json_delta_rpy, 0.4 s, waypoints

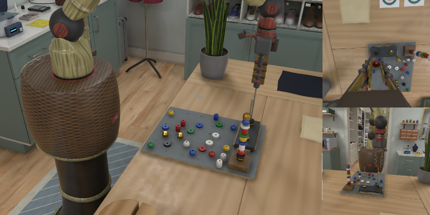R 735 143 237, -1 0 -100, -1 -100 0, 22. Base. Camera 800 -1042 833, -30 79 -53, 94 35 0

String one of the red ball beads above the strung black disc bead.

{"arm": {"position": {"x": 0.4, "y": 0.4, "z": -64.9}, "grip": 0.10}}
